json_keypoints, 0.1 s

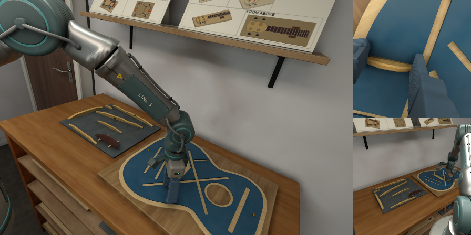R 476 -481 38, 4 4 -100, 73 68 5, 54. Base. Camera 73 -671 548, 79 39 -47, 51 -85 14
{"arm": {"points": [471.8, -485.7, 158.1, 449.1, -506.3, 36.3, 503.3, -455.8, 40.2]}, "base": [0.0, 0.0, 0.000]}

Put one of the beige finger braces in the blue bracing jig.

{"arm": {"points": [473.3, -484.1, 157.4, 452.0, -503.5, 35.7, 503.5, -455.4, 39.5]}, "base": [0.1, 0.0, 0.000]}
